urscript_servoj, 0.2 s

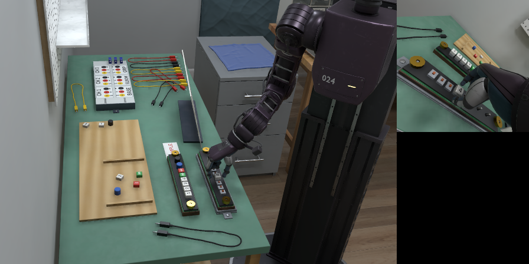R joints -36 13 0 130 -21 -73 59, 252 -258 49, 0 0 -100, 69 -73 0, 18, tips 13 18 105, 13 61 105, 5 36 60, -9 34 52, -18 33 47. Torso joints 740. Base. Camera 1223 225 896, -73 -42 -54, -54 84 7
servoj([-0.6252, 0.2201, -0.0087, 2.2660, -0.3694, -1.2671, 1.0321])
rq_move(197)
set_thumb([0.013, 0.018, 0.105])
set_index([0.013, 0.061, 0.105])
set_middle([0.005, 0.036, 0.060])
set_ring([-0.009, 0.034, 0.052])
set_little([-0.018, 0.033, 0.047])
set_torso([0.740])
set_base([0.000, 0.000, 0.0000])

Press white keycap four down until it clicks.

servoj([-0.6154, 0.2293, 0.0024, 2.2974, -0.3488, -1.3041, 1.0132])
set_thumb([0.013, 0.017, 0.105])
set_middle([0.005, 0.037, 0.061])
set_ring([-0.009, 0.034, 0.054])
set_little([-0.018, 0.033, 0.048])
set_base([0.000, 0.000, 0.0002])
